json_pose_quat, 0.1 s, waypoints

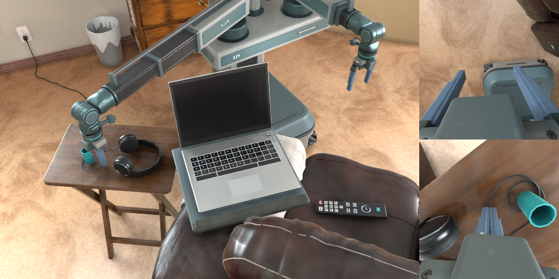R 330 -864 631, 0 0 -100, -96 -28 0, 0. L 475 172 632, 0 0 -100, 0 -100 0, 80. Camera 1334 -925 1734, -61 29 -74, 48 88 -5
{"right": {"position": [0.330, -0.864, 0.631], "rotation": [0.000, 0.801, -0.598, 0.002], "gripper": 0.000}, "left": {"position": [0.475, 0.172, 0.632], "rotation": [0.001, -1.000, 0.000, 0.001], "gripper": 0.080}}

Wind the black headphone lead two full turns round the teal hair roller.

{"right": {"position": [0.330, -0.863, 0.628], "rotation": [0.000, 0.804, -0.595, 0.002]}, "left": {"position": [0.476, 0.172, 0.629]}}
